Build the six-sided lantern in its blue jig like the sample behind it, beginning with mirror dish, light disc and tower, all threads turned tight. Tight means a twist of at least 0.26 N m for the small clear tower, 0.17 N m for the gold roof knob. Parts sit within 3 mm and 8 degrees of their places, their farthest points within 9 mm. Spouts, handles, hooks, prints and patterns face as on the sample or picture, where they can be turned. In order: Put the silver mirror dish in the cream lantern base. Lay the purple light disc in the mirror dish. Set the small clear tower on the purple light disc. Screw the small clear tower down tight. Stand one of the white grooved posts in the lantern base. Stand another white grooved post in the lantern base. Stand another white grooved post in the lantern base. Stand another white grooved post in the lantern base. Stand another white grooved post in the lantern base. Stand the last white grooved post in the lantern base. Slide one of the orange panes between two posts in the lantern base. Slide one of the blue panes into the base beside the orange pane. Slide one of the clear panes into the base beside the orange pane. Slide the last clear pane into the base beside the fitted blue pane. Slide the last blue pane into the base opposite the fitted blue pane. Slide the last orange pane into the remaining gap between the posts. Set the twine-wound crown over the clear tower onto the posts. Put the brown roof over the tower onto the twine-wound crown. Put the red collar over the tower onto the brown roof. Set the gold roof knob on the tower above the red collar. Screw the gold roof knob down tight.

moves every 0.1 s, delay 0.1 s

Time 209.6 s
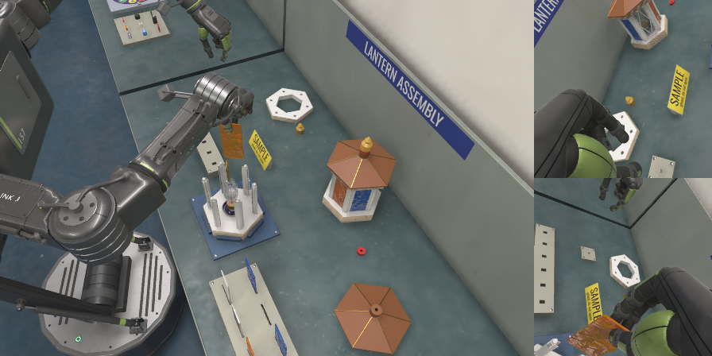C553 R479668414502600505513494599000t515541624i523554625m506554625r490542556l478542551e440626321 L465682496501600500409501542012t515473625i515434625m506457574r490460566l478461559e372628532

hold
hold
hold
hold
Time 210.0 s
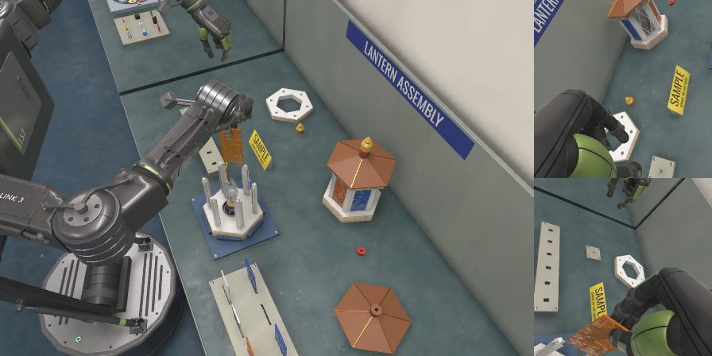C553 R479671414502600505512494599000t515541624i523554625m506554625r490542556l478542551e440627322 L465682496501600500409501542012t515473625i515434625m506457574r490460566l478461559e372628532

R500499498
R500499497
hold
hold
hold
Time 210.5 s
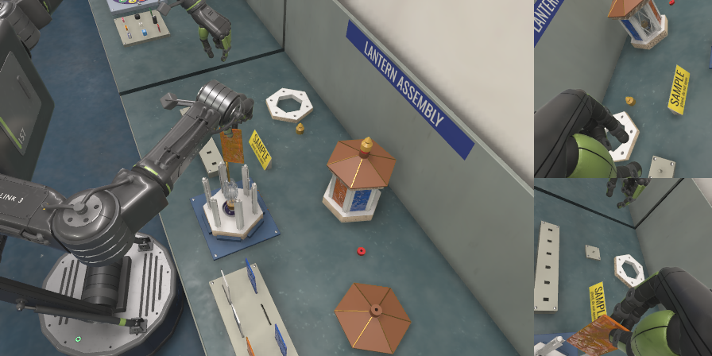C553 R479671414502600505512494599000t515541624i523554625m506554625r490542556l478542551e440627321 L465682496501600500409501542012t515473625i515434625m506457574r490460566l478461559e372628532

R498504498501499500500
R498508497502499500500
R499508497502499500500
R499507498
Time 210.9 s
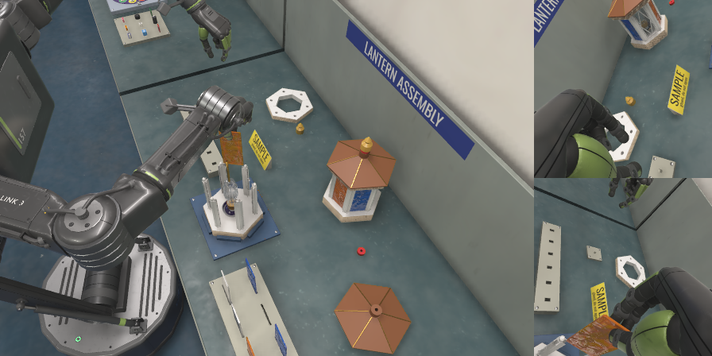C553 R479674413502600507511493599000t515541624i523554625m506554625r490542556l478542551e440629320 L465682496501600499409501542012t515473625i515434625m506457574r490460566l478461559e372628532

R499507499
R499505499
R499502499
hold
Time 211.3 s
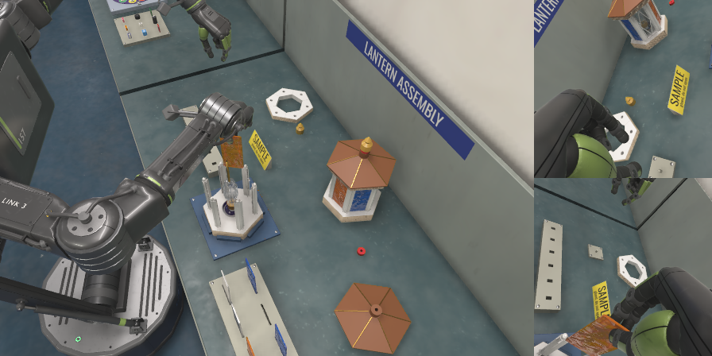C553 R479677413501600508510492599000t515541624i523554625m506554625r490542556l478542551e440631320 L465682496501600500409501542012t515473625i515434625m506457574r490460566l478461559e372628532

hold
R499509499
R499520499
R499529499496500501500
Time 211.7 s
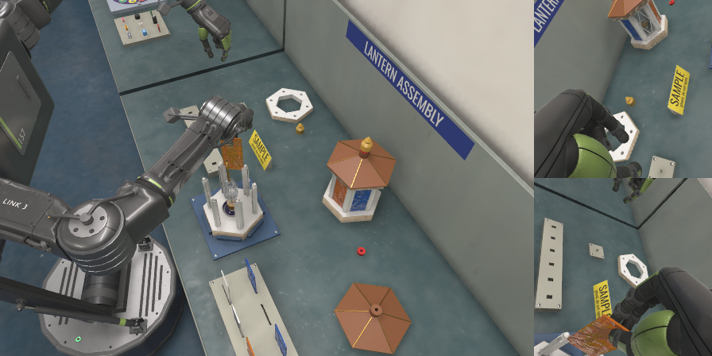C553 R479680413501600508510492599000t515541624i523554625m506554625r490542556l478542551e440632320 L465682496501600500409501542012t515473625i515434625m506457574r490460566l478461559e372628532

R499532500492500501500e504507514
R499535501489500501500e506503521
R499535502489500501500e505504522
R499531500493500500500
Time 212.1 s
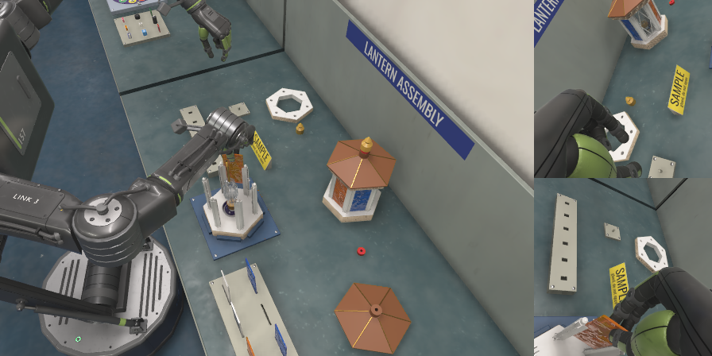C553 R479695413499600495510505599000t515540624i523554625m506553625r490542556l478542551e441636325 L465682496501600500409501542012t515473625i515434625m506457574r490460566l478461559e372628532

R499525499497500500500
R499519498
R499510499
R499503499
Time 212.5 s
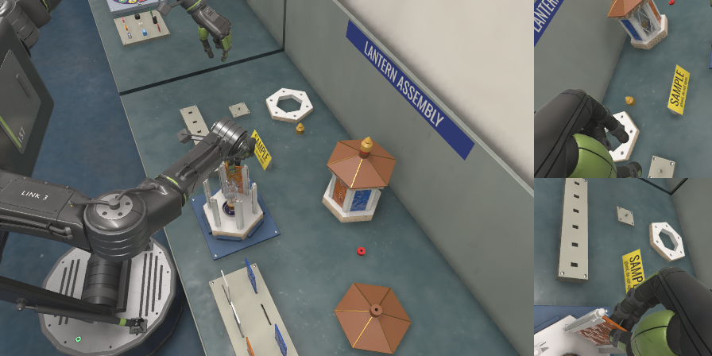C553 R479705414498600490510510599000t515540624i523554625m506553625r490542556l478542551e442640330 L465682496501600500409501542012t515473625i515434625m506457574r490460566l478461559e372628532

Rm499495498r500501500
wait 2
Rt501510496i500496498m500496498
Rt500503499i500498500m500499500
Rt500499500i500501500m500501500
R499498498t500497500i500503500m500504500
